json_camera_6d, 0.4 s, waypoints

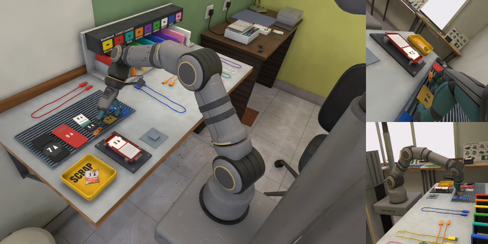R -245 -5 818, -4 77 64, -55 52 -65, 31, tips 13 9 91, 13 70 91, 5 36 62. Base. Camera 586, 11 -73 -67
{"arm": {"position": [-0.245, -0.005, 0.818], "rotation": [0.832, 0.378, -0.406, -0.553, 0.516, -0.654], "gripper": 0.031, "thumb": [0.013, 0.009, 0.091], "index": [0.013, 0.070, 0.091], "middle": [0.005, 0.036, 0.062]}, "base": [0.000, 0.000, 0.000]}

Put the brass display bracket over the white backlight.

{"arm": {"position": [-0.245, -0.002, 0.820], "rotation": [0.833, 0.378, -0.405, -0.553, 0.517, -0.654], "gripper": 0.030, "thumb": [0.013, 0.011, 0.090], "index": [0.013, 0.067, 0.091], "middle": [0.005, 0.036, 0.062]}, "base": [0.000, 0.000, 0.000]}
